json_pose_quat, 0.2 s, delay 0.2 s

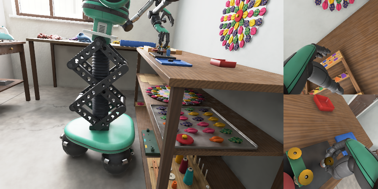R 376 -3 882, 0 0 -100, 58 -82 0, 16, tips 13 32 123, 26 62 125, 6 64 125, -9 40 58, -21 40 53. L 468 392 1051, 0 0 -100, -100 0 0, 96, tips 15 12 123, 21 -106 124, 4 -106 125, -13 -107 122, -28 -104 102. Base. Camera 119 -1169 916, 12 94 -31, 99 -10 9
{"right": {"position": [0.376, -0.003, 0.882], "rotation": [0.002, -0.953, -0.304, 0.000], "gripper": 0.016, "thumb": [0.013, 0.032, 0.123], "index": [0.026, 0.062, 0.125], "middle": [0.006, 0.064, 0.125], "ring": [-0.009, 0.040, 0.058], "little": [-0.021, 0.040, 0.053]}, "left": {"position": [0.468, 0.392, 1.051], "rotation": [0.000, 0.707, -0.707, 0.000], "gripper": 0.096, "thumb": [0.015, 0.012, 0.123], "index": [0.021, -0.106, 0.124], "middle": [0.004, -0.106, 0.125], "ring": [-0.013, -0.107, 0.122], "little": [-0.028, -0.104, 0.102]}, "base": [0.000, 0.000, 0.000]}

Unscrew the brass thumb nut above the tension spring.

{"right": {"position": [0.375, -0.005, 0.882], "rotation": [0.002, -0.912, -0.411, 0.000], "gripper": 0.003, "thumb": [0.016, 0.052, 0.117], "index": [0.022, 0.053, 0.122], "middle": [0.006, 0.055, 0.122], "ring": [-0.010, 0.042, 0.056], "little": [-0.021, 0.041, 0.051]}}
